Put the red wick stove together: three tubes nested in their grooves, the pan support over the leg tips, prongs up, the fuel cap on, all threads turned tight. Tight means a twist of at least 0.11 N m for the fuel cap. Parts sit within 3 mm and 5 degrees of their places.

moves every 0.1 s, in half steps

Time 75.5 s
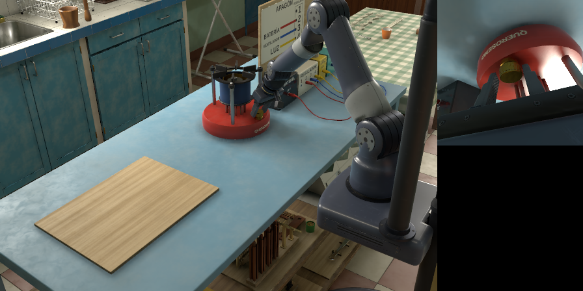C531 R531720678470588536423500436044e575608604

R499500498500444500500
R498500496500434500500
R498498496501420502500
R500498496499410503500
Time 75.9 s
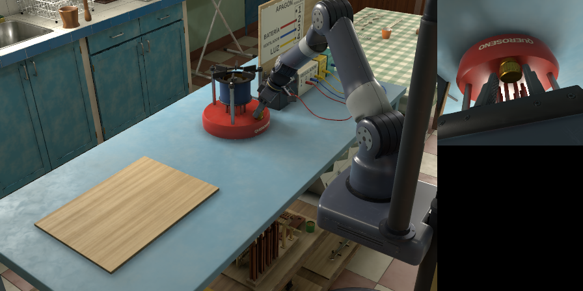C531 R530720677456588516466500406044e579611610

R501498493498400501500
R502498495500400500500
R502500495501410502500
R502500495501434502500
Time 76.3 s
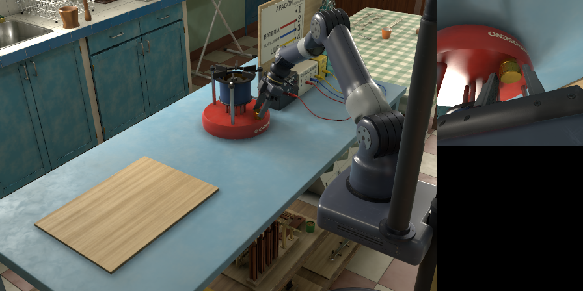C531 R530720676455588484533500406044e580621619

R503498496500468500500
hold
hold
R501500497500500500460
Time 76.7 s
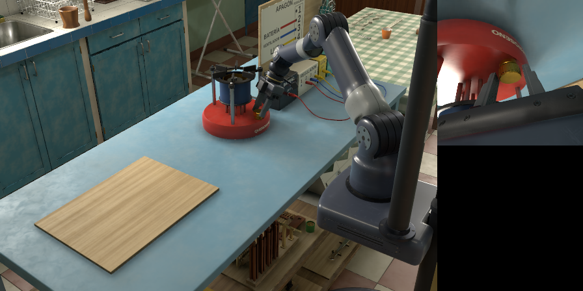C531 R531720676457588480541500409044e580624620

R500500500500504500460
R500498500500526500460
R500498500500550500490
R500498500500570500490
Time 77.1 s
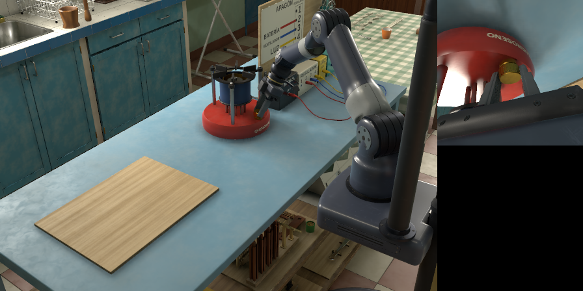C531 R530720676454588492518500402035e581620618

R501498502500586500490
R501498502500590500500
R503498501499586498500
R503498501499578498500
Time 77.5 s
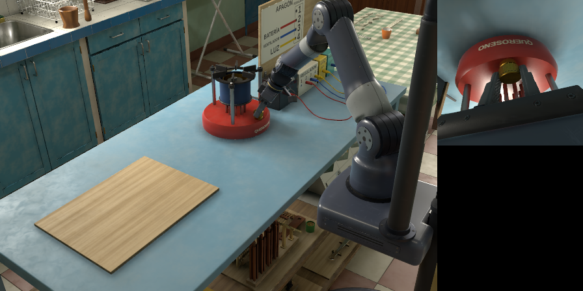C531 R530720677458588522454500411035e580611610

R503498501500568500500
R503498501500564500500
R503498501500556500500
R502498499500552500500
